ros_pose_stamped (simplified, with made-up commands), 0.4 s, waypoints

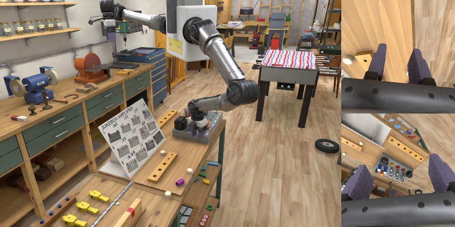R 415 -170 627, 0 0 -100, 0 -100 0, 94. L 69 262 138, -3 -1 -100, -43 90 1, 39. Base. Camera 624 1345 808, -32 -86 -41, -93 36 -2
right_pose: {position: {x: 0.4153, y: -0.1704, z: 0.6273}, orientation: {x: -1.000, y: 0.000, z: 0.000, w: 0.000}}
right_gripper: {position: 0.0940}
left_pose: {position: {x: 0.0692, y: 0.2625, z: 0.1377}, orientation: {x: 0.219, y: -0.976, z: 0.001, w: 0.018}}
left_gripper: {position: 0.0387}
base: {forward: 0.0000, left: 0.0000, turn_left: 0.000}

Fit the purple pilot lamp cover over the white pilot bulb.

right_pose: {position: {x: 0.4154, y: -0.1703, z: 0.6271}, orientation: {x: -1.000, y: 0.000, z: 0.000, w: 0.000}}
left_pose: {position: {x: 0.1058, y: 0.3049, z: 0.1301}, orientation: {x: 0.515, y: -0.857, z: 0.010, w: 0.020}}
base: {forward: 0.0001, left: 0.0001, turn_left: 0.000}
